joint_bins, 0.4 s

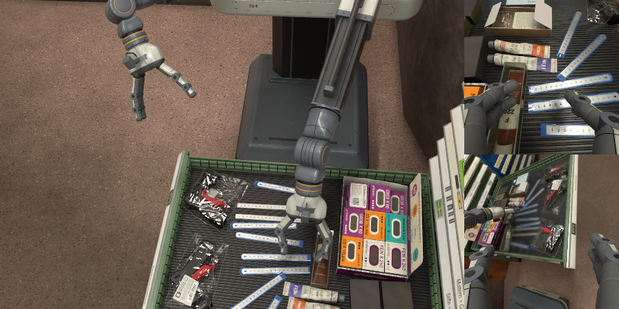R joints 39 89 15 47 -79 44, 531 -338 259, 60 45 -67, 19 -89 -42, 126, tips 0 -75 146, 12 74 147, -12 74 147. L joints -14 72 210 -14 -33 108, 789 15 51, 65 -3 -76, -8 -100 -3, 64, tips 0 41 146, 12 -39 147, -12 -42 145. Torso joints 475. Camera 1305 -4 1185, -56 -13 -82, -13 99 -7

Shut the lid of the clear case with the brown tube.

124 125 129 131 129 116 255 128 128 128 128 128 128 128 128 128 128 130 125 129 126 127 127 128 128 128 128 128 128 128 130 129 128
